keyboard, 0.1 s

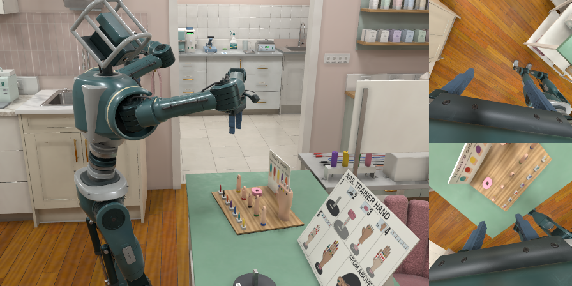R 88 502 1592, 0 100 0, -39 0 -92, 64. L -398 425 2098, 0 100 0, 49 0 -87, 110. Base. Camera 801, 0 33 94, 100 -1 0

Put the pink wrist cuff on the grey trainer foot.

R> d7 f6 e4
